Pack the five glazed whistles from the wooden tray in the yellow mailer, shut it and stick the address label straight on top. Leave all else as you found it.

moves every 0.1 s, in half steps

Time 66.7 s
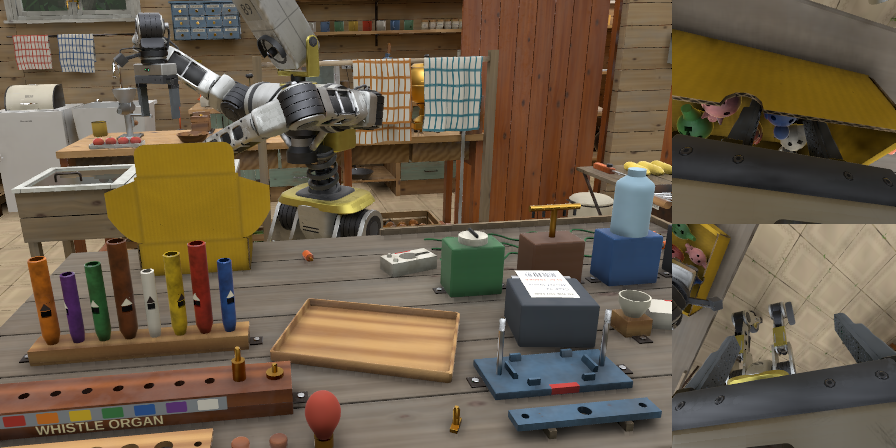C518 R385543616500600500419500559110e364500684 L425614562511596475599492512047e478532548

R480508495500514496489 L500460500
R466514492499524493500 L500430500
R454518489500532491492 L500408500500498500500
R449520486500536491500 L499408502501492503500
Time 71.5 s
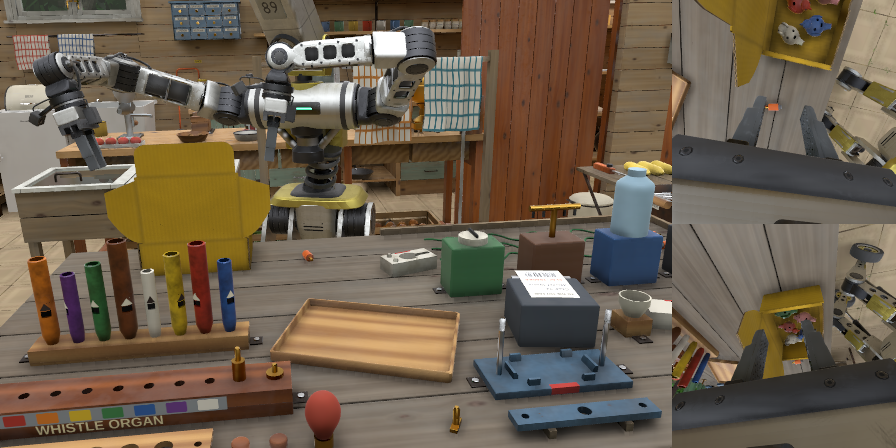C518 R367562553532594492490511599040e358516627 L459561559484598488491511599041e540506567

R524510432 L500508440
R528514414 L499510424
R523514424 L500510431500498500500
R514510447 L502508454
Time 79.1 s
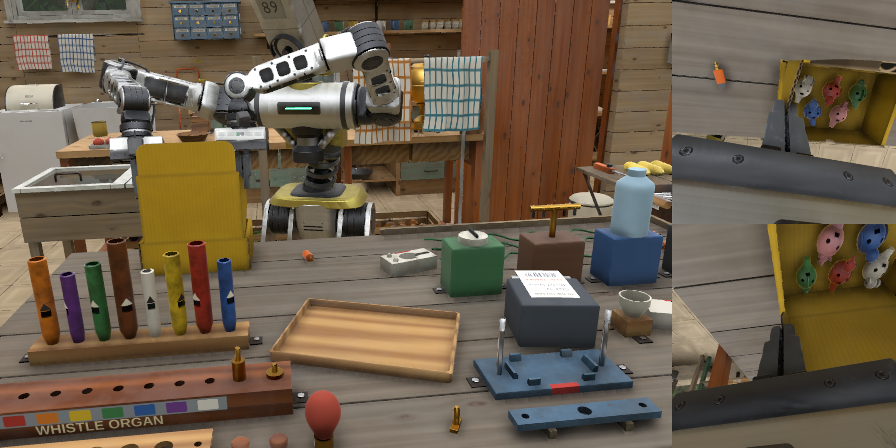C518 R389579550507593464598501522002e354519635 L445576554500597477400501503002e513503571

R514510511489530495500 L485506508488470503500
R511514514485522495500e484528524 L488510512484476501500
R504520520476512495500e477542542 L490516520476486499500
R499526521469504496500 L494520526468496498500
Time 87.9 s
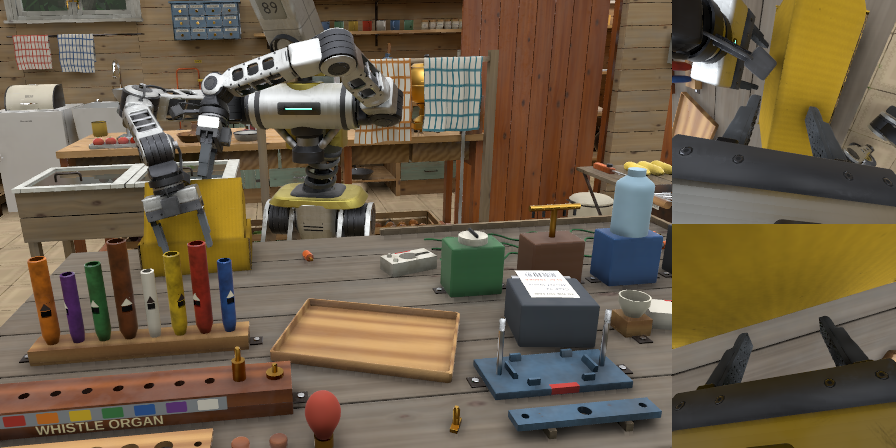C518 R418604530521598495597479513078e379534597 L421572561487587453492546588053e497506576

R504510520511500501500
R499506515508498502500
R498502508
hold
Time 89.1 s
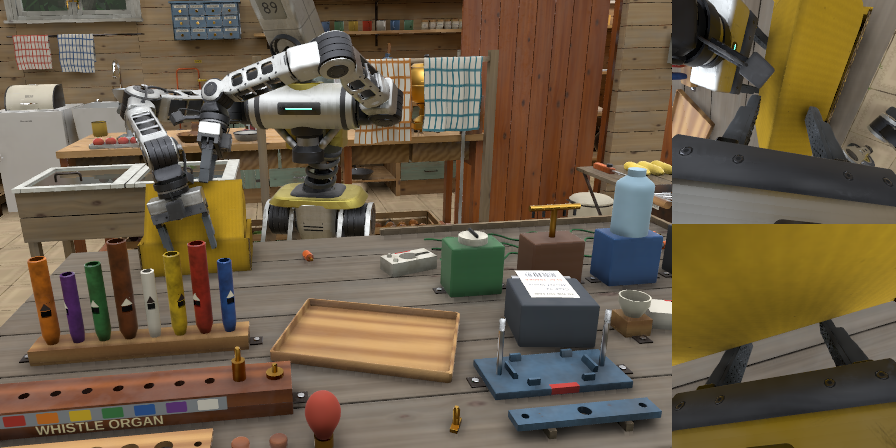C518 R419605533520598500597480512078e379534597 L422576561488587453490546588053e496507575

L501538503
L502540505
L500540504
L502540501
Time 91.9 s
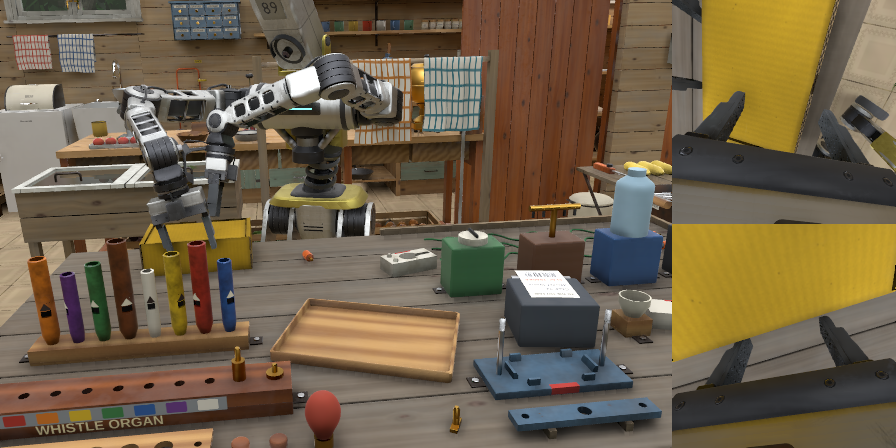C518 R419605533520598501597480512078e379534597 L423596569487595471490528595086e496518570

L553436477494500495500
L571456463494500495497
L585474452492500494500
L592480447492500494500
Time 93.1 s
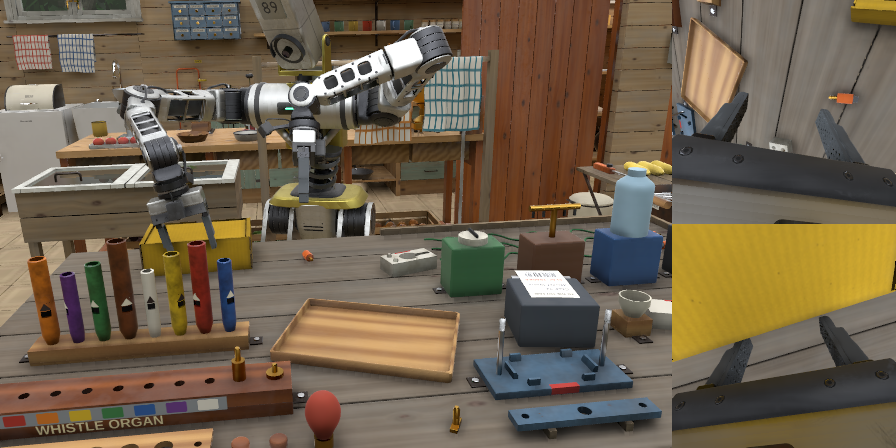C518 R419605533520598501597480512078e379534597 L481578537498589454495546589079e547506569

L596484444492498494500
L593484445492500494497
L594484443490500493500
L596484444490500493500
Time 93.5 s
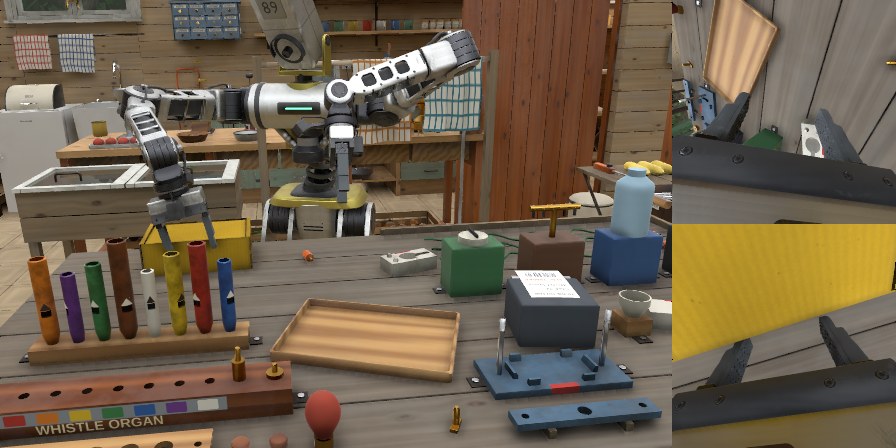C518 R419605533520598501597480512078e379534597 L501574524502585448497552585076e564508575

L593484445492500494500e567532528
L593484445492498494497e562536528
L596484444492498494500
L596484444492500494500e551538529
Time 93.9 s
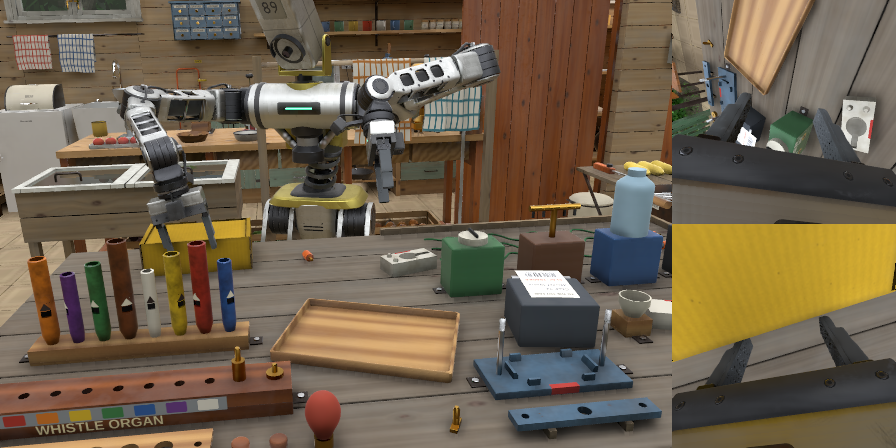C518 R419605533520598501597480512078e379534597 L522571512506582443499557582073e578515581

L595482446492500494500e543538525
L595484446492500494500e534528525
L593486445492500494500e528518525
L593490445492500494497
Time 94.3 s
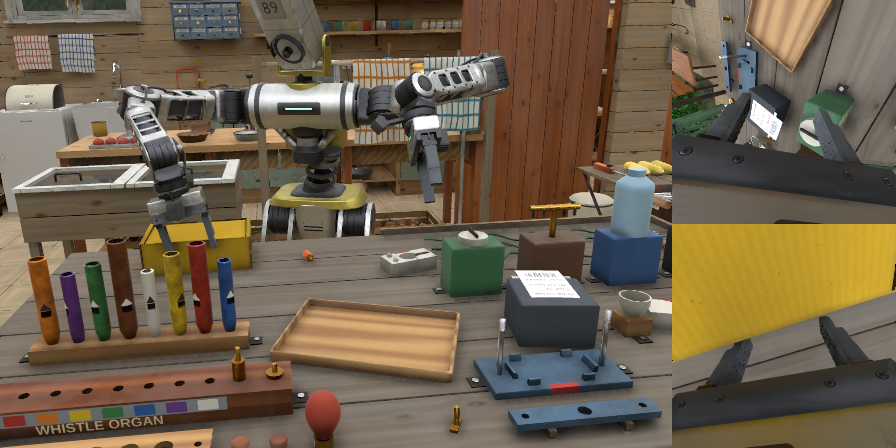C518 R419605533520598501597480512078e379534597 L542568501509579439502561579072e586521587

L592498447492500494500
L590508450492500494500
L589520454492500494500
L585532457493500497500
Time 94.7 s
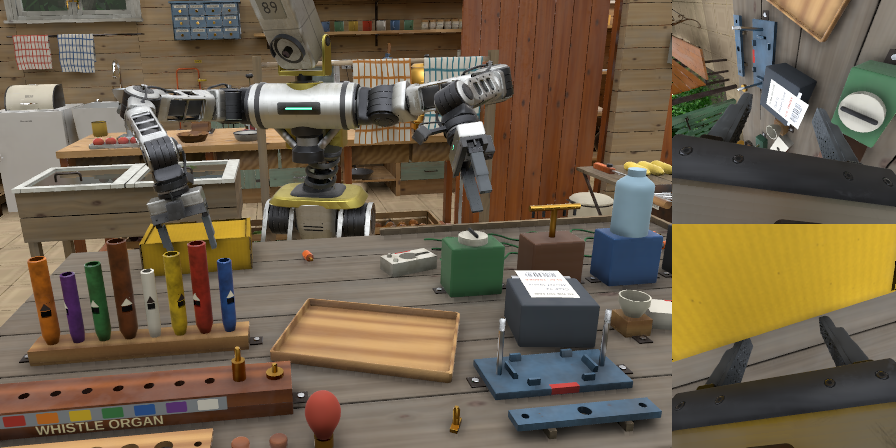C518 R419605533520598501597480512078e379534597 L562571490512575435505565575070e589526590

L584544458493500497500
L580548463495500496500
L560540471497500496500
L538526481496500498500
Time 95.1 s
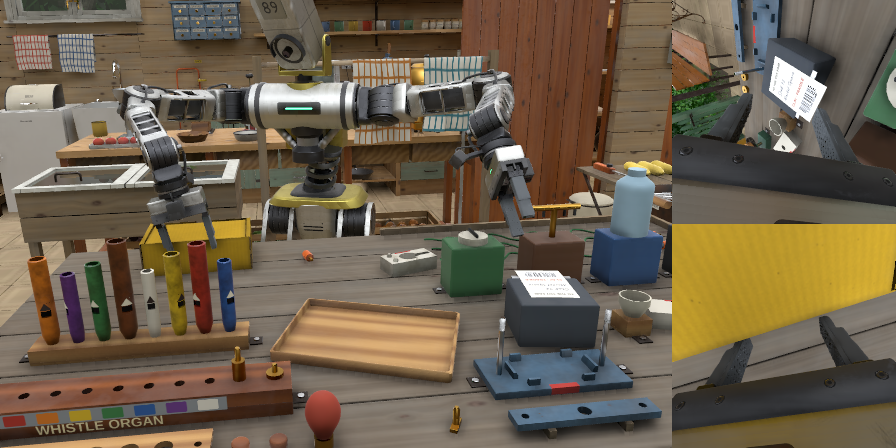C518 R419605533520598501597480512078e379534597 L576579483513573433506567574070e590530589

L518512491
hold
hold
hold
hold
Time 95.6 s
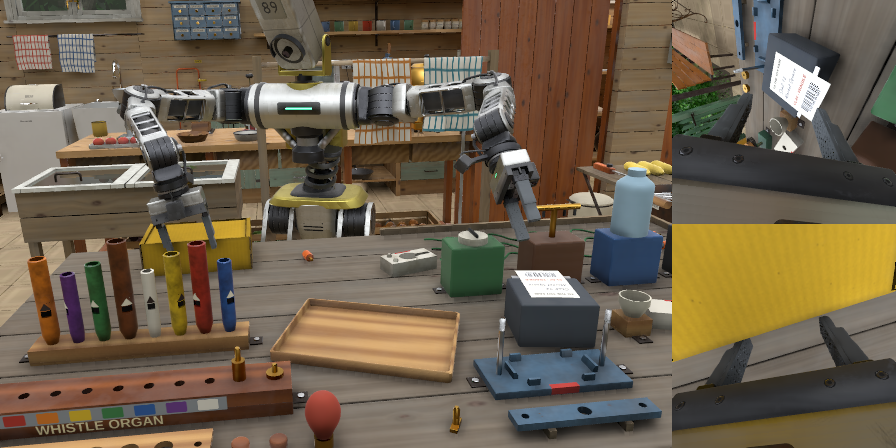C518 R419605533520598501597480512078e379534597 L578580482514572432507568573070e590531589

L496514500500498500500
L494530499500496500500
L500546496
L506550492
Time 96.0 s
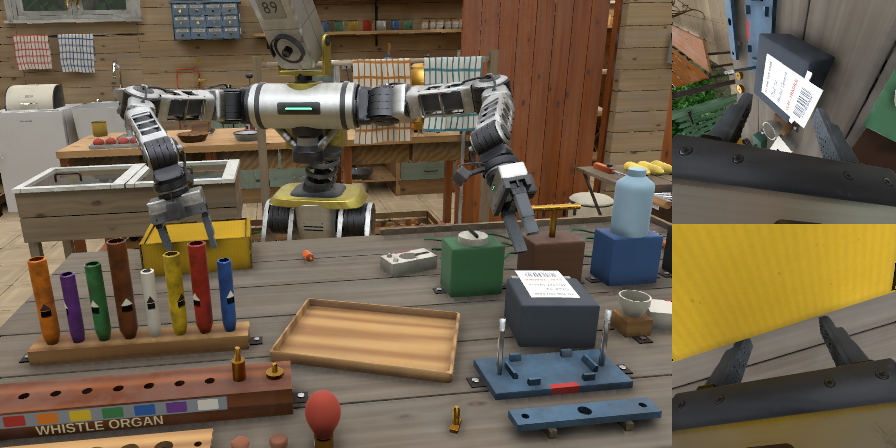C518 R419605533520598501597480512078e379534597 L578588482515572432505568573070e589532587

L509550491e494526488
L508542493e495522491
L506530492
L503516490
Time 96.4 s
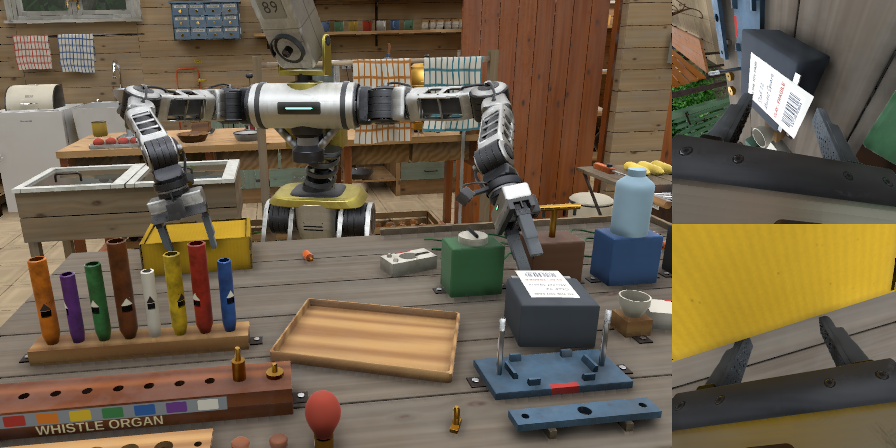C518 R419605533520598501597480512078e379534597 L579595480515572432505568573070e587536585

L501510485
L500502482
L499490488
L500484496500500500495
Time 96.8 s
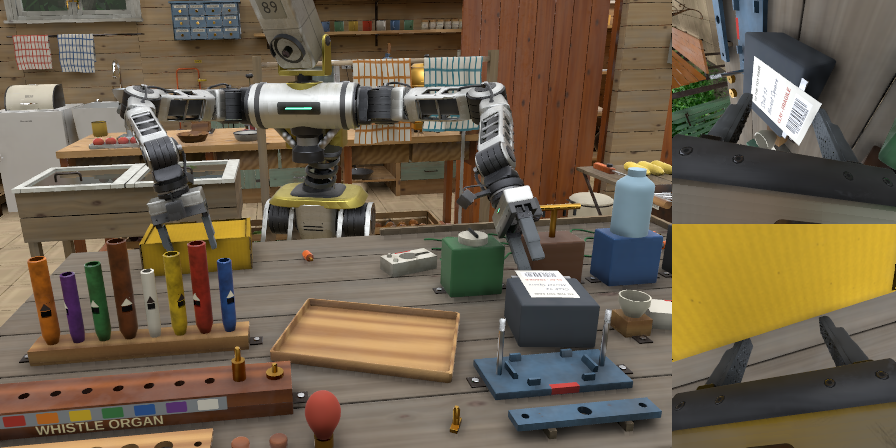C518 R419605533520598501597480512078e379534597 L579595477515572432505568573069e585536582

L503486499
L500494500500500500495
L500502504
L501508507500500500495
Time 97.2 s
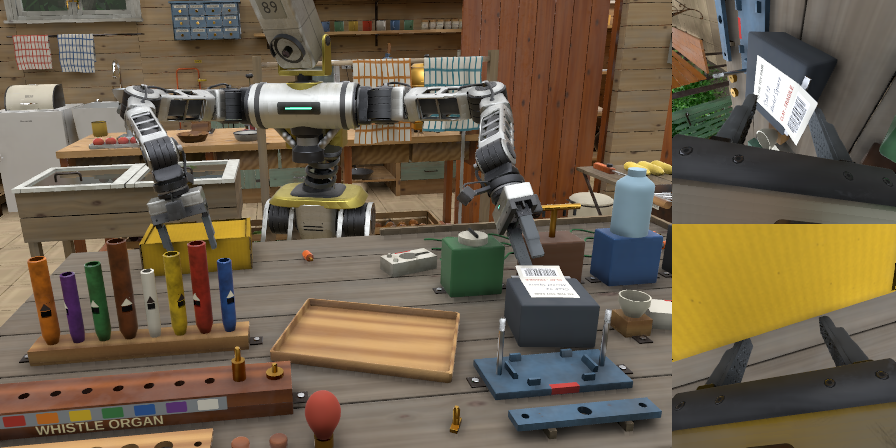C518 R419605533520598501597480512078e379534597 L579594477515572432505568573055e585536583

L501512507
L501512507500500500495
L500508504
L499504502500500500495
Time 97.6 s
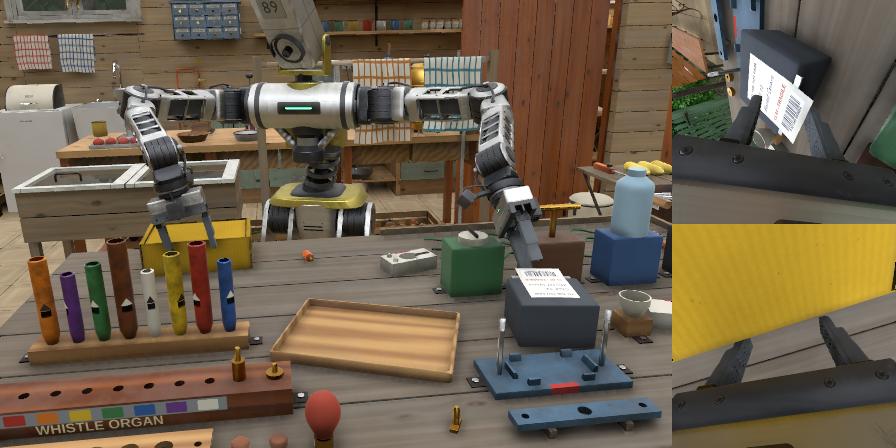C518 R419605533520598501597480512078e379534597 L580596479515572432505568573045e586536584

hold
L499500497500500500495
hold
L499500497500500500495
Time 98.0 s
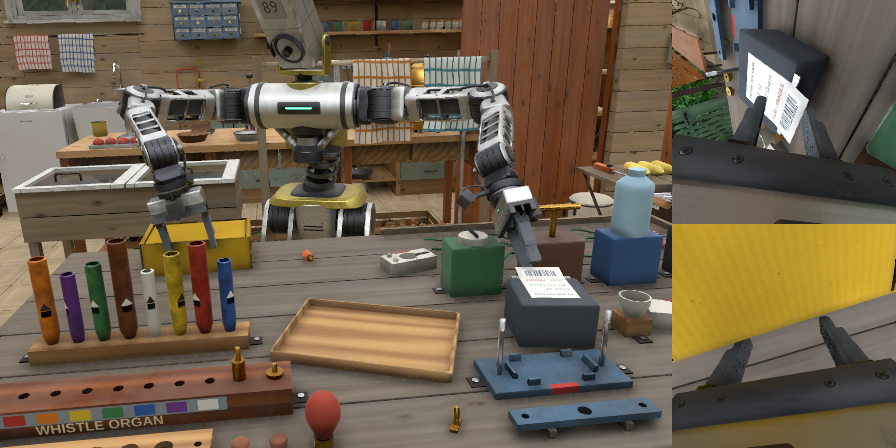C518 R419605533520598501597480512078e379534597 L580596479515572433505567574036e586536584

hold
L501502498498500499495
hold
L500500500500500500495
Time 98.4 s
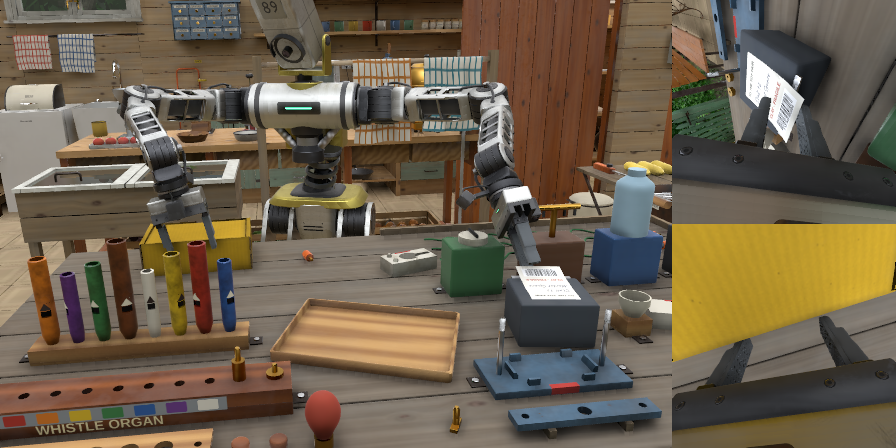C518 R419605533520598501597480512078e379534597 L580596479515572432506568573026e586537584

hold
L500500500500500500495
hold
L501500498500500500495
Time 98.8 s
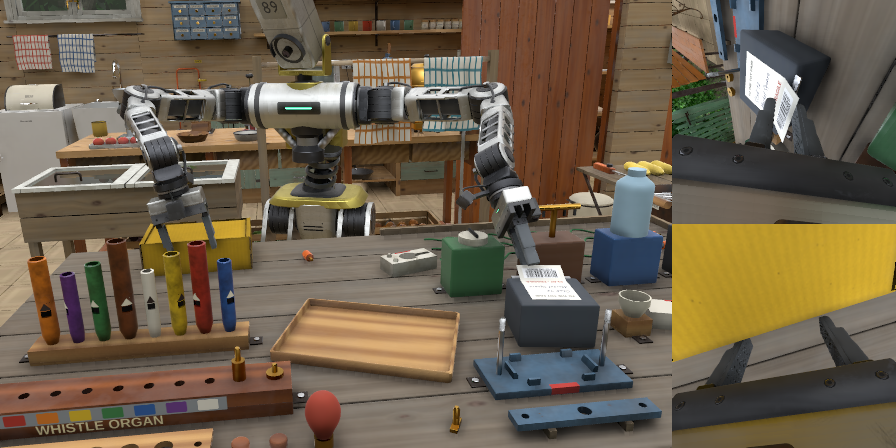C518 R419605533520598501597480512078e379534597 L580596479515572432506568573016e586536584

hold
L500500500500500500495
hold
L500500500500500500497
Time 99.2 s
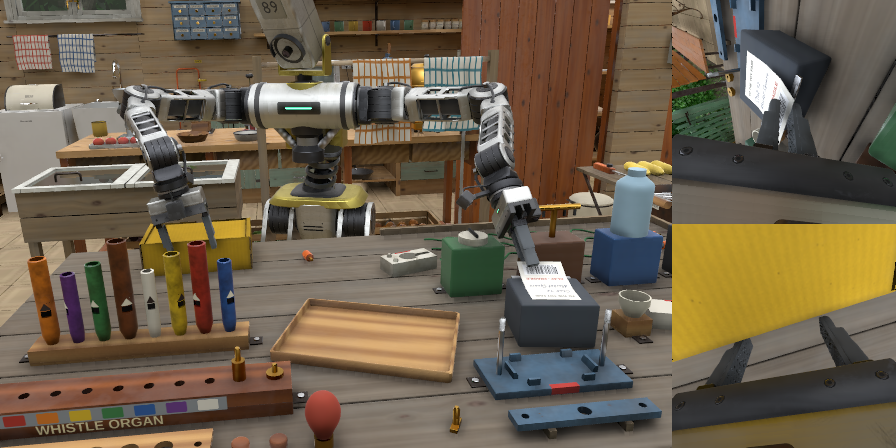C518 R419605533520598501597480512078e379534597 L580596478515572432506568573006e586536584

hold
L500500500500500500497
hold
hold
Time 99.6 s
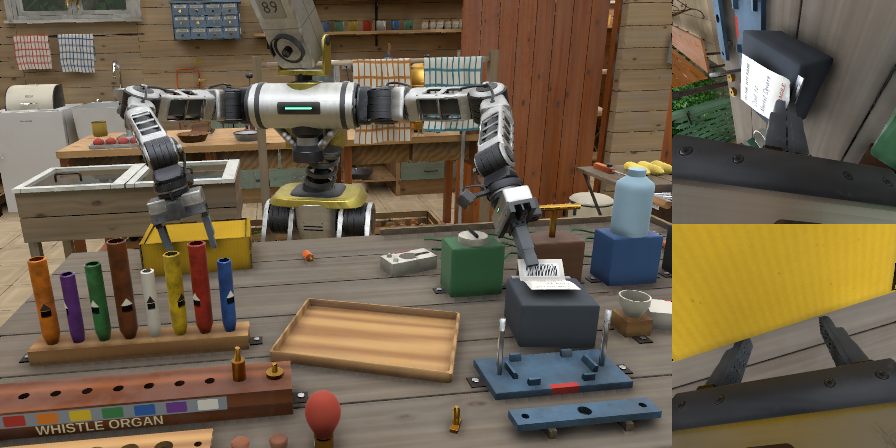C518 R419605533520598501597480512078e379534597 L580596478515571431506569573000e586536584

hold
L501504503502500501500
hold
hold
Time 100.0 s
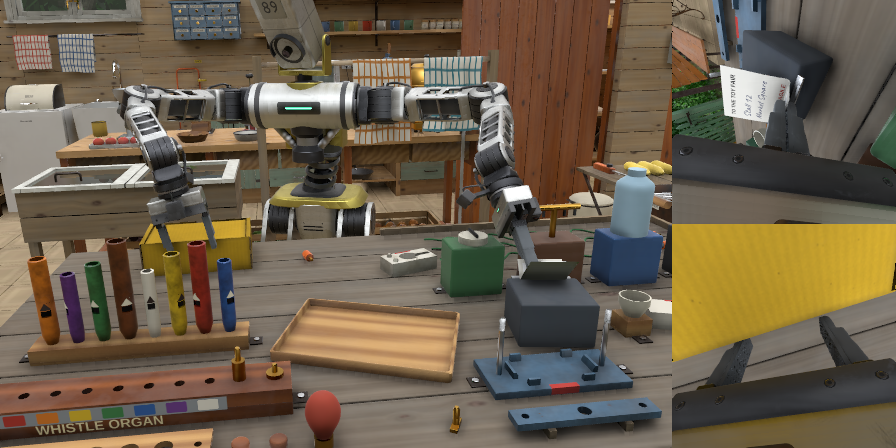C518 R419605533520598501597480512078e379534597 L580596478515571431505569572000e586536584

R501488498 L500492504
R500472496 L498476504
R501452494 L496448503
R504438491500500500495 L494430504
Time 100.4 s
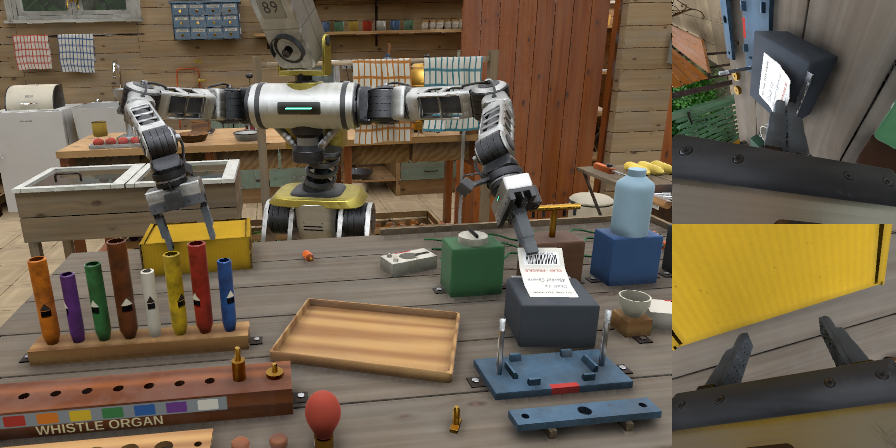C518 R419600532520598501597480512078e379531597 L579590479515572432505568573000e587535585

R512432484498500499500 L494424504
R525436476496498500481 L493424505
R545448466491494500500 L485432508500498500500
R566456454484492501477 L473440514500496500500
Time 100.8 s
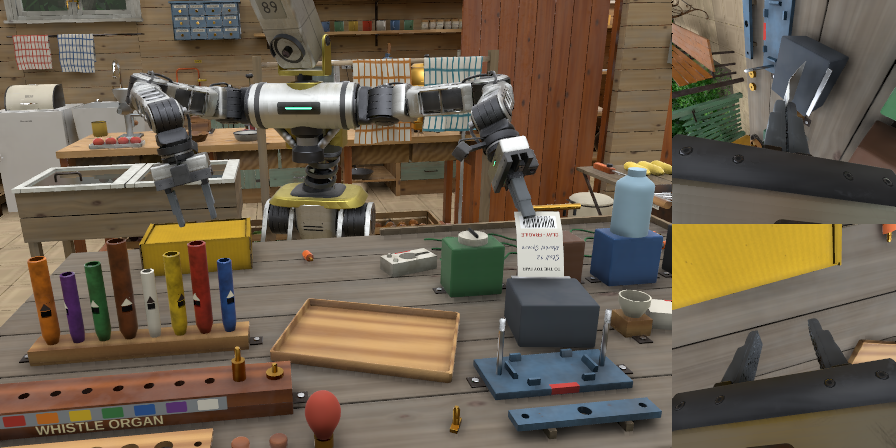C518 R424586527521598497597480515054e385526595 L577574480515572432505568573000e588531587

R580464445481490502500 L454456522500494500500e497478501
R586468441479488501478 L435470529500490500500
R587470440478488500500 L417486538500488500500
R581470443479490501491 L406496544500486500500
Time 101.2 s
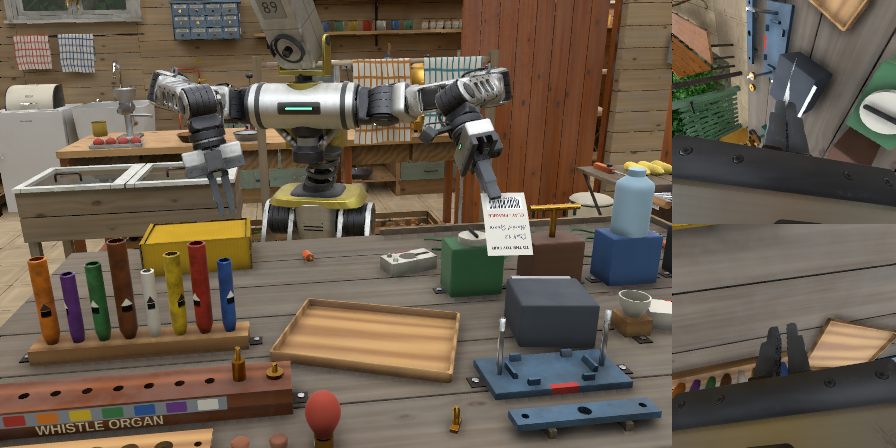C518 R442579515520597485595484526009e399525588 L564567487520572433500568573000e588528587

R563476457484492501500 L401498548500486500500
R542486472489496499500 L402500551500484500500e467476471
R520494485494498499500 L405502554500484500500e462474468
L407504560500484500500e458478467
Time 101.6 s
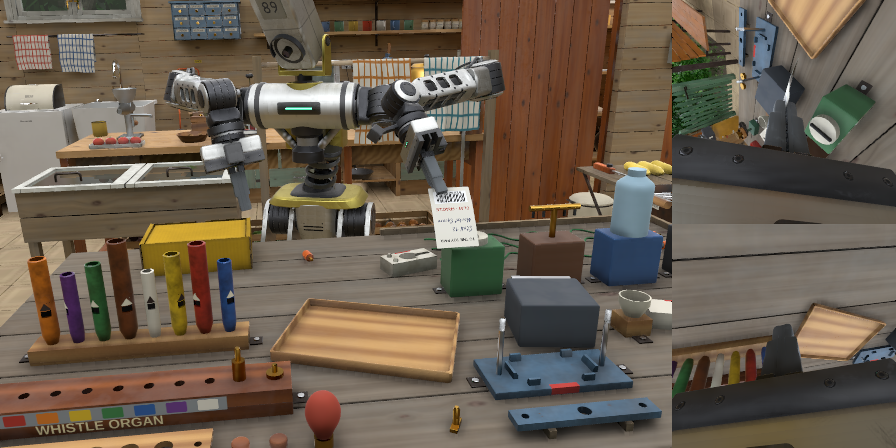C518 R452576508521595478594487531000e410525586 L543567498527571435492569572000e581523581

L412506564500482500500e456476468
L414506568500482500500
L417506571500482500500
L420508575500482500500
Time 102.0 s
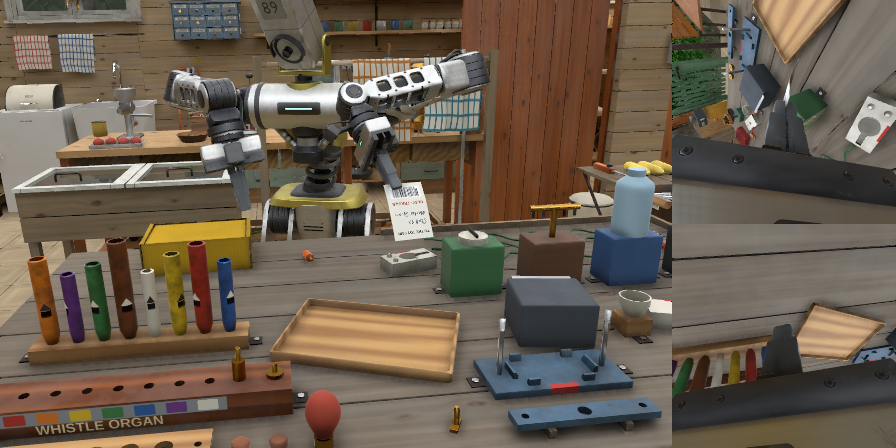C518 R452576508521595477594487531000e410525586 L522568514537571440482569570000e570518574

L421510577500480500500
L421508577499480502500e416480466
L421508577497480501500e403462476
L419508576498480499500e388446488
